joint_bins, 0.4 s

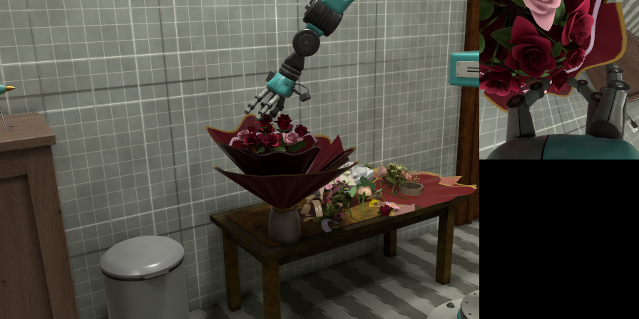R joints -58 69 75 2 6 -57, 393 589 388, 29 41 -86, -46 85 25, 25, tips 0 -22 121, 19 69 120, 0 18 123, -19 69 120. Camera -714 1235 604, 86 -43 -25, -46 -89 -6

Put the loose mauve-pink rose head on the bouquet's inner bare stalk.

128 129 127 128 128 128 24 128 128 128 128 130 127 128 128 128 128 129 127
